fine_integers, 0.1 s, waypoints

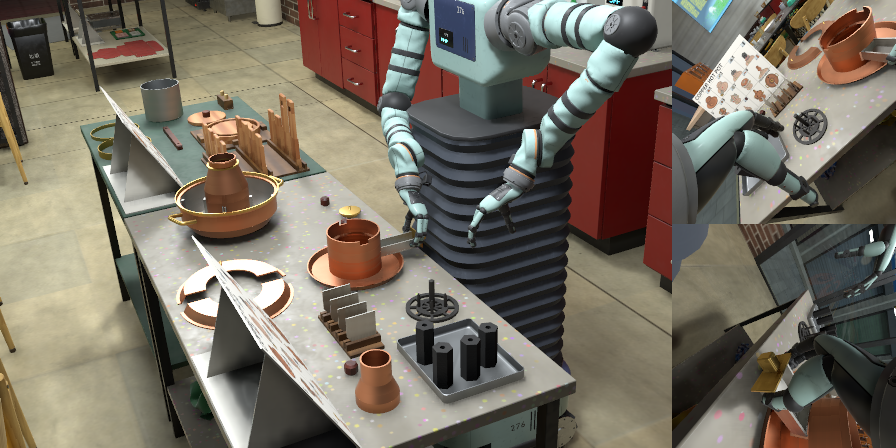R 281 141 789, 32 2 -95, 1 100 3, 37, tips 12 12 104, 18 62 105, 4 63 106. L 228 408 902, 0 0 -100, -100 0 0, 81, tips 13 10 103, 18 -89 104, 3 -89 105. Base. Camera 1069 1702 1687, -32 -84 -44, -92 39 -7
28075,14139,78898,230,28136,385,3749,1237,1245,10432,1771,6233,10524,389,6275,10553,22761,40831,90199,22206,-22206,-18,8060,1270,1029,10332,1781,-8900,10427,342,-8948,10526,0,0,0

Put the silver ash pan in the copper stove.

28311,14115,78957,346,28153,319,2253,1322,3565,9878,1691,4825,10222,333,5369,10329,22752,40832,90203,22215,-22215,-23,8060,1267,1024,10334,1784,-8896,10429,342,-8945,10527,14,-89,-6
